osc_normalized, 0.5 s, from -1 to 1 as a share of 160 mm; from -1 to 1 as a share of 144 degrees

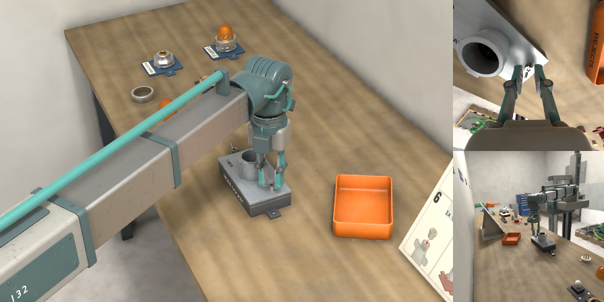R 471 -690 67, 0 0 -100, -72 -69 0, 20. Base. Camera -614 -218 971, 77 -27 -57, -38 -92 -7

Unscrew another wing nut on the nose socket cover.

[0.000, 0.000, -0.003, 0.000, 0.000, 0.014, 1.00, 0.000, 0.000, 0.000]
